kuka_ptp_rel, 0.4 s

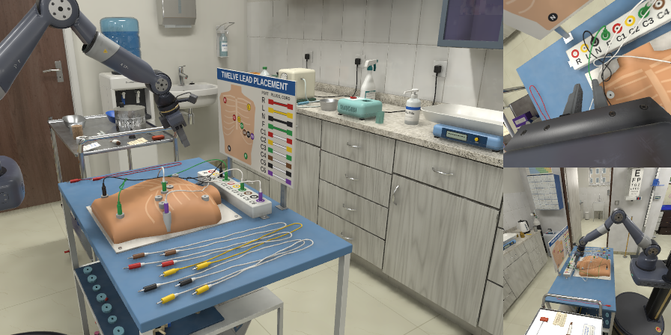R joints 1 53 71 6 34 7, 678 3 178, 38 5 -93, -18 -97 -13, 21. Torso joints 577. Base. Camera 103 -1300 563, 51 79 -32, 84 -55 -1

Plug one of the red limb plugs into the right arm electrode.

PTP_REL {A1 -5.66, A2 -3.27, A3 2.83, A4 4.22, A5 14.08, A6 3.95}
